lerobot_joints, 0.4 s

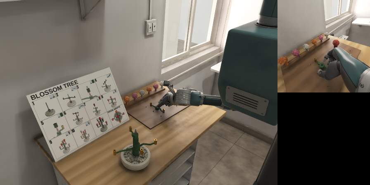R joints 1 26 -32 104 -27 -65 127, 525 -165 54, 61 28 -74, 41 -91 0, 20, tips 15 22 124, 15 72 125, 7 43 74, -10 40 66, -22 39 59. Torso joints 816. Camera -97 619 703, 61 -61 -50, -70 -71 1
{"j1.pos": 1.2, "j2.pos": 25.7, "j3.pos": -32.3, "j4.pos": 103.6, "j5.pos": -27.2, "j6.pos": -65.4, "j7.pos": 126.8, "grip.pos": 21, "thumb_x.pos": 15.4, "thumb_y.pos": 22.3, "thumb_z.pos": 124.4, "index_x.pos": 14.8, "index_y.pos": 72.3, "index_z.pos": 125.2, "middle_x.pos": 6.5, "middle_y.pos": 43.2, "middle_z.pos": 73.7, "ring_x.pos": -10.0, "ring_y.pos": 40.3, "ring_z.pos": 65.8, "little_x.pos": -21.7, "little_y.pos": 39.4, "little_z.pos": 59.5, "t1.pos": 816.1}

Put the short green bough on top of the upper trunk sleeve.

{"j1.pos": 1.6, "j2.pos": 25.6, "j3.pos": -32.2, "j4.pos": 102.6, "j5.pos": -27.1, "j6.pos": -64.7, "j7.pos": 126.9, "grip.pos": 21, "thumb_x.pos": 15.6, "thumb_y.pos": 21.8, "thumb_z.pos": 124.4, "index_x.pos": 14.7, "index_y.pos": 71.9, "index_z.pos": 125.2, "middle_x.pos": 5.7, "middle_y.pos": 43.4, "middle_z.pos": 73.6, "ring_x.pos": -10.0, "ring_y.pos": 40.3, "ring_z.pos": 65.6, "little_x.pos": -21.5, "little_y.pos": 39.5, "little_z.pos": 59.5, "t1.pos": 816.1}
